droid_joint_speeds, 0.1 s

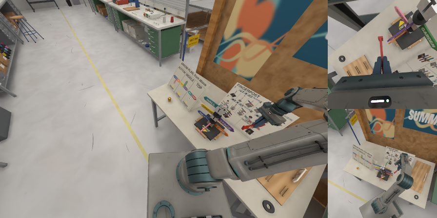R joints 91 41 41 96 -21 72 45, 281 -409 264, -12 30 -95, 99 5 -11, 5. Torso joints 590. Base. Camera -2 146 834, 60 -3 -80, -6 -100 0

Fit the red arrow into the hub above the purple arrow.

[0.03, -0.32, -0.09, 0.28, 0.53, -0.30, 1.01, 1.00, -0.002, 0.000, 0.000, 0.00]
